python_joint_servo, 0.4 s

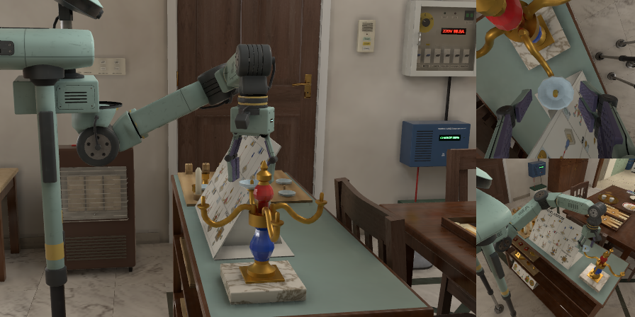R joints 5 115 79 89 65 99 27, 527 -417 211, 0 -2 -100, -82 58 -1, 70. Torso joints 617. Base. Camera 139 -1622 515, 28 94 -21, 96 -28 2
arm.servo_j([0.080, 2.013, 1.378, 1.548, 1.131, 1.736, 0.477])
arm.gripper.move(0.070)
torso.move(0.617)
base.move(0.000, 0.000, 0.000)

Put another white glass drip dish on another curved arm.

arm.servo_j([-0.043, 2.084, 1.245, 1.602, 1.033, 1.817, 0.470])
